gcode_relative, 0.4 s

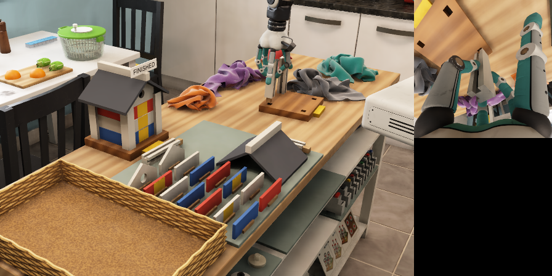R 699 -101 139, 3 4 -100, 95 32 4, 24, tips 0 -22 146, 98 -32 141, 10 15 146, -13 15 146, -100 -32 140. Base. Camera -343 1144 696, 66 -60 -45, -67 -74 1

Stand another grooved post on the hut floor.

G91 G1 X-1.2 Y-1.0 Z-9.9 A0.0 B0.0 C0.5 S8.9
